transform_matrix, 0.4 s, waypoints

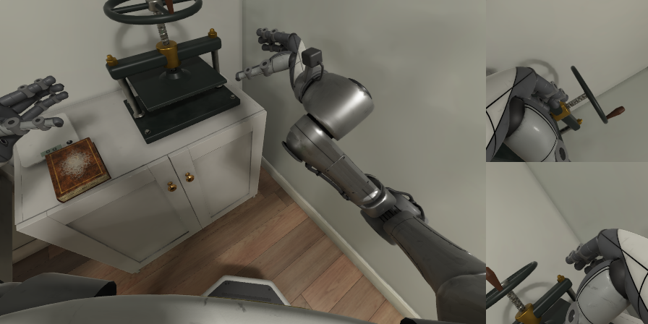R 579 35 662, 38 90 -21, 91 -33 24, 104, tips 9 -10 133, 25 112 135, 7 113 135, -11 113 131. L 409 402 635, 57 -81 12, -82 -58 -1, 104, tips 9 10 133, 25 -112 135, 7 -113 135, -11 -113 131. Camera 127 9 867, 60 6 -79, 10 -99 0
right matrix: -0.150 0.912 0.381 0.579 0.289 -0.328 0.899 0.035 0.946 0.245 -0.214 0.662; gripper: 0.104; thumb: 0.009 -0.010 0.133; index: 0.025 0.112 0.135; middle: 0.007 0.113 0.135; ring: -0.011 0.113 0.131
left matrix: -0.074 -0.816 0.573 0.409 0.089 -0.577 -0.812 0.402 0.993 -0.009 0.115 0.635; gripper: 0.104; thumb: 0.009 0.010 0.133; index: 0.025 -0.112 0.135; middle: 0.007 -0.113 0.135; ring: -0.011 -0.113 0.131

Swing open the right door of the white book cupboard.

right matrix: -0.453 0.884 0.116 0.552 0.455 0.118 0.883 0.115 0.767 0.452 -0.456 0.555
left matrix: -0.075 -0.816 0.572 0.409 0.088 -0.577 -0.812 0.402 0.993 -0.011 0.115 0.635
